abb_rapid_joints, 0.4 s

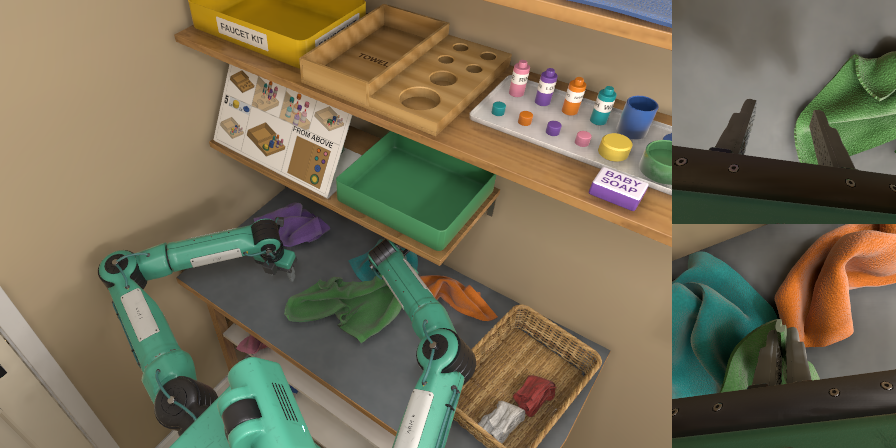R joints 105 -11 -116 53 -90 68 -105, 767 121 71, 49 -9 -87, -16 -99 1, 6. L joints 112 72 -106 112 -92 85 -125, 549 422 88, 21 4 -98, 27 -96 1, 54. Torso joints 490. Base. Camera -155 -385 1362, 54 45 -71, 61 -79 -4
T_ROB_R: MoveAbsJ [105.4,-10.7,-116.0,53.1,-90.0,67.8,-104.6], vmax, fine, tool0;
T_ROB_R: g_MoveTo 5.9;
T_ROB_L: MoveAbsJ [111.9,72.5,-105.7,111.9,-91.8,84.7,-125.4], vmax, fine, tool0;
T_ROB_L: g_MoveTo 54.1;
Set_torso [490.2];
Set_base [0.0,0.0,0.0];

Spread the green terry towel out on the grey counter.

T_ROB_R: g_MoveTo 4.4;
T_ROB_L: MoveAbsJ [113.1,69.3,-103.9,118.0,-89.0,88.0,-119.2], vmax, fine, tool0;
T_ROB_L: g_MoveTo 58.6;
Set_base [0.0,0.2,0.0];
